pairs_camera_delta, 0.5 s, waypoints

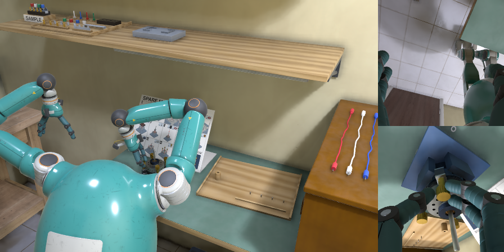R -200 155 1508, 30 79 53, -11 -52 85, 14, tips 0 -17 146, 12 13 145, -12 17 146. L -563 34 1497, 0 89 46, 98 10 -20, 126, tips 0 75 145, 12 -74 147, -12 -74 147. Camera 1815, 0 -89 -46

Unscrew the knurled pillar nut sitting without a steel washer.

R: position x=-2 y=+0 z=+2 rotation rx=+20.1 ry=+53.1 rz=+35.7 grip=+13 thumb thumb_x=+0 thumb_y=-6 thumb_z=+0 index index_x=+0 index_y=+8 index_z=+1 middle middle_x=+0 middle_y=+5 middle_z=+1 | L: position x=+0 y=+0 z=+0
